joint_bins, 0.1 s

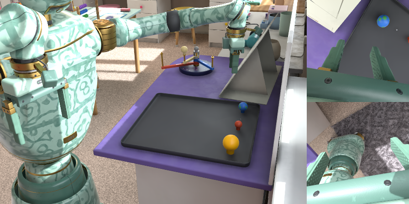R joints 141 59 -97 114 -108 128 -168, 451 -238 295, 0 0 -100, 0 -100 0, 110. L joints 103 74 -73 83 136 -132 92, 520 544 160, 0 -3 -100, 57 -82 2, 46. Torso joints 207. Base. Camera 1030 -596 671, -55 69 -47, 80 60 -5

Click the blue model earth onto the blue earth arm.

128 128 128 128 128 128 128 255 128 114 126 118 124 130 135 107 128 128 128 128
